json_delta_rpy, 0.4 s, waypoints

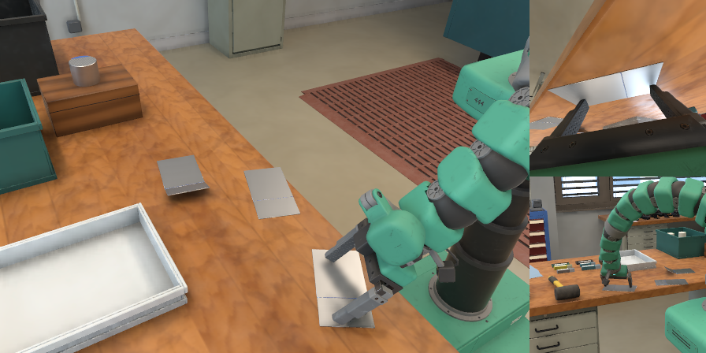R 706 122 17, 51 -31 -80, 53 85 0, 108. Camera 1044 432 555, -42 -67 -61, -86 51 4

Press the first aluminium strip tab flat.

{"arm": {"position": {"x": 4.0, "y": -6.4, "z": 12.1}, "rotation": {"roll": 0.9, "pitch": 0.9, "yaw": 0.3}}}
